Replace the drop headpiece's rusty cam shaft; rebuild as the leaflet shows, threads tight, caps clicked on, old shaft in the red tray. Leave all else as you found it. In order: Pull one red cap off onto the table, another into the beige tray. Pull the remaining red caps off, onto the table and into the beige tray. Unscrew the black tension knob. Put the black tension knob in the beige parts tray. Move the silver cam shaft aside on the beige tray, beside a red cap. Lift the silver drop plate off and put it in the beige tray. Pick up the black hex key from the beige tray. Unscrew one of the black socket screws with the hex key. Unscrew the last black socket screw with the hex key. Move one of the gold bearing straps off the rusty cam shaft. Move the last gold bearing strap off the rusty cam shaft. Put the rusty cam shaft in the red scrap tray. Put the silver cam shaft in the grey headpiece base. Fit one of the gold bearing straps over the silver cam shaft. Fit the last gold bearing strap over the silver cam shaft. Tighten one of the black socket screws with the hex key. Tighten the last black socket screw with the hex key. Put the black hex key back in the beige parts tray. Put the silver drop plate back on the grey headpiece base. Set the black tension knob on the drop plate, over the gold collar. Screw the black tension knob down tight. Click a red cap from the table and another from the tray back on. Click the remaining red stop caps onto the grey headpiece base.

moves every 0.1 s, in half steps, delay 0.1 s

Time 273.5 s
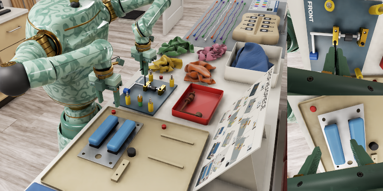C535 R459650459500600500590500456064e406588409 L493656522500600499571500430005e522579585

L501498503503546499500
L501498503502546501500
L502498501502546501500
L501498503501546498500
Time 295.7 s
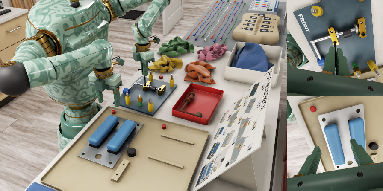C535 R458650459500600500590500456064e406588409 L493657522500600500544500410005e521576583

L500500500500532500500
L500500500500534500500
L500500500499532502500
L500500500499522502500
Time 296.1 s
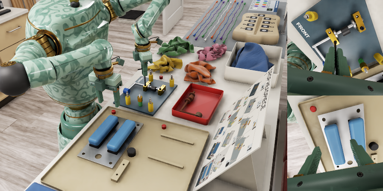C535 R458650459500600500590500456064e406588409 L493657522500600500524500403005e521575583

hold
hold
R500500500500500500466 L500500500498482499500
L500496500498464499500
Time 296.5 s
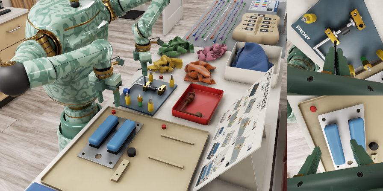C535 R458650459500600500590500456046e406588409 L493657522500600500526500403005e521575583

L500480500500472500500
R502498504503500499500 L502456497497492501500
R522492522514500492500 L505430484485516505500
R547484542527500486500 L510418471471534510500
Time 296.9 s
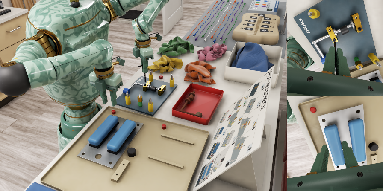C535 R460649461502600505590500456030e406589409 L494648520499600496532496405005e520572587

R572478563543500479500 L519434453453554512500
R591472577555500474500 L521460441437568512500
R601466585560500470500 L523480434430572505500
R601464585561500468500 L522490439429564498500
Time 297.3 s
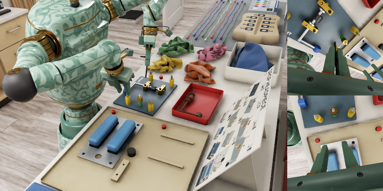C535 R478644476518590539590501456030e412595409 L498638509482590460490458410005e523582601

R593470583557500471500e535546507 L520496451440550495500
R582480574549502476500e538548511 L513498466455534494500
R558498560531502483500e538542514 L506500482474518496500
R532516544515500490500e531530511
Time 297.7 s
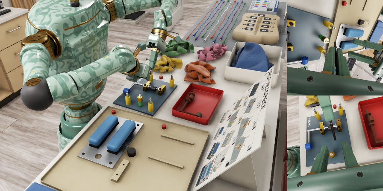C535 R495640491531569565590501456030e420605411 L501637501472574439466433434005e525594607

R519524535
R513524529
R506516517
hold
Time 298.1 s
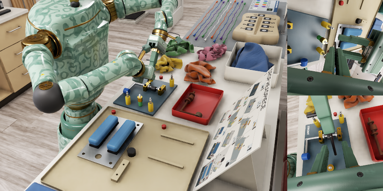C535 R498645497532567567590500456030e425608413 L501637501472574439466433434005e525594607

hold
hold
R499502506
R497504510
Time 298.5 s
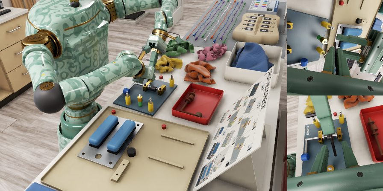C535 R498645498533567567590500456030e425608413 L501637501472574439466433434005e525594607

R496502507
hold
hold
hold
R499498502500500500470
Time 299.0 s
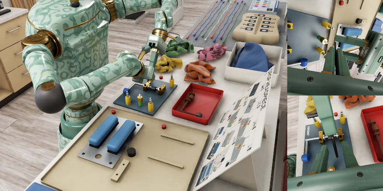C535 R498646498533567567590500456030e426608413 L501637501472574439466433434005e525594607

hold
hold
hold
L500500500500500500500
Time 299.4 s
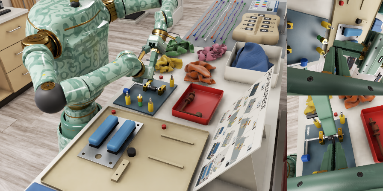C535 R498646498533567567590501456004e426608413 L501637501472574439466433434005e525594607

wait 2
L500498500500500500540
L500498500500500500540
L498500499500500500540
L497500501500500500540
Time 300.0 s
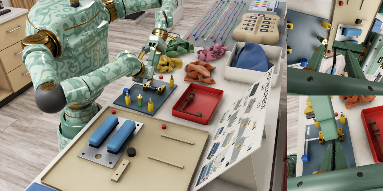C535 R498645499532567567590500456004e426608413 L501637501472574439466433434059e525594607

L499500502500500500532
L499498502
L502488508
L508472521
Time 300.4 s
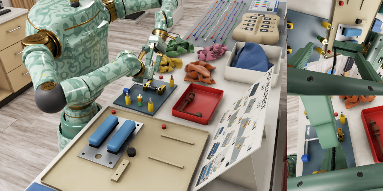C535 R498645498532567567590500456004e426608413 L501636502472574439466433434091e525594607

R498500487501510510500 L508466526507494504500
R495502465502524524500 L498476515520480510500
R494502436503542541500 L484498493530466516500
R493502414506556557500 L468524467538454518500e502454422
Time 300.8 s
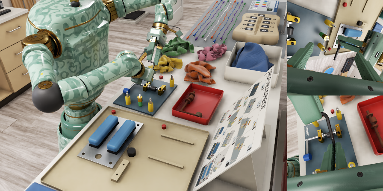C535 R497646491532571562580516442004e423606412 L501632504475579444480440423091e524588607

R492504400505568566500 L460540453541448517500
R490504396502574567500 L458544449542444516500
R490502396501578561500 L459544452538442514500
R490502396500582558500 L459544452536442510500
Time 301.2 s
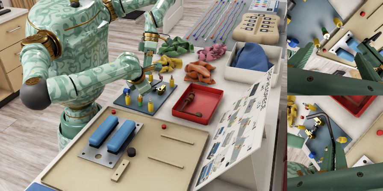C535 R495647470525583550525544414004e417601410 L493641494483591462522466408091e523581583

R491500394498584555500e483466497 L459542452535440507500
R491502394494586553500 L459542452536438503500
R491500394494588550500 L459542452533438499500
R491500394492590544500 L457542451532438498500
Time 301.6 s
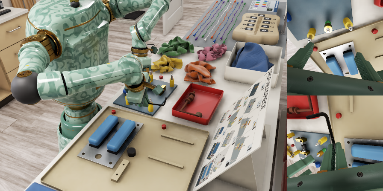C535 R494647447517592534453538421004e414595410 L484651483492598482562491422091e514579558

R491502394488590540500 L460544453528440496500
R491506394487594537500 L464550458526444492500
R491514394485594533500 L472552469518458492500
R491526394484596528500 L481554482510474494500
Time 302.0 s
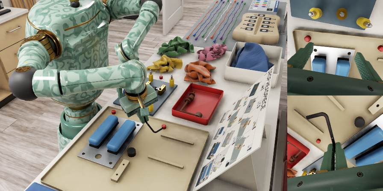C535 R492649425509598518406514469004e414592410 L476662474499600499587500451091e501584539

R492548400481592524500 L491540492502488497500
R491576409480582518500 L497518498
R493594429484564511500
R496600456488540505500 L500500500500500500500
